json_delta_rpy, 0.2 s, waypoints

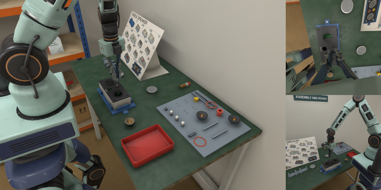R 324 251 129, 0 0 -100, 97 25 0, 11. Base. Camera 119 -537 635, 31 72 -62, 91 -42 -3

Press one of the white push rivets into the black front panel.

{"arm": {"position": {"x": -37.7, "y": 48.0, "z": -0.1}, "rotation": {"roll": 0.3, "pitch": 0.3, "yaw": 0.3}, "grip": 0.00}, "base": {"forward": -0.3, "left": 0.4, "turn_left": 0.0}}
